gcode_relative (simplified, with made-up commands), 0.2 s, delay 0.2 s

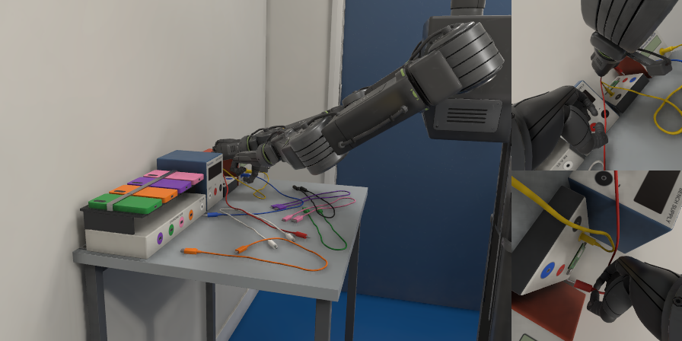R 718 -322 920, 69 -65 -31, 69 73 0, 0, tips 14 30 90, 16 44 92, 6 37 54, -8 36 49, -18 34 44. L 591 -174 896, 40 -14 -91, -86 29 -42, 6, tips 14 -26 90, 15 -52 91, 5 -36 62, -8 -34 56, -18 -33 50. Base. Camera 178 1122 1255, 26 -93 -24, -96 -27 1

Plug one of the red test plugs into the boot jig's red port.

T1 G91 G1 X0.0 Y0.0 Z0.0 A0.0 B0.0 C0.0 S0.3
T1 M100 (middle) 0.0 0.0 1.1
T1 M100 (ring) 0.0 -1.1 1.1
T2 G91 G1 X0.0 Y0.0 Z0.0 A0.0 B0.0 C0.0 S6.4
